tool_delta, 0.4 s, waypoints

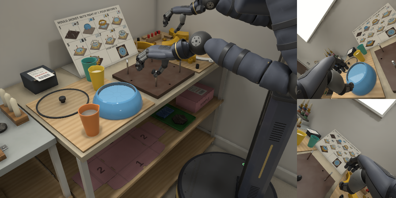R 109 376 1190, -39 91 15, -84 -42 33, 44, tips 15 17 125, 21 76 125, 4 76 125, -12 77 122, -27 79 109. L 0 406 786, -39 91 16, 84 42 -33, 43, tips 15 -18 124, 21 -76 126, 4 -76 125, -12 -77 122, -27 -79 109. Base. Camera 1396, 0 56 83, 100 1 0

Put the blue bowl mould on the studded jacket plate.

R501502500t500500501i500501500m500501500r500500500l500500500 L500500500500500500499t500500500i500499500m500499500r500500500 B501500595
